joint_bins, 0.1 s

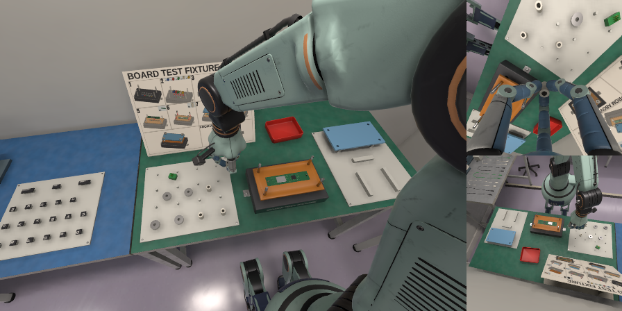R joints -24 6 115 -6 50 22, 353 158 149, -1 -1 -100, 99 10 -1, 10, tips 0 -13 146, 11 6 146, -12 7 145. Torso joints 165. Base. Head -10 56. Camera 50 198 643, 55 -10 -83, -17 -98 0

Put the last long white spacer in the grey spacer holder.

123 142 116 126 128 128 0 128 128 128 128 128 128 128 128 128 128 128 128 128 128 128
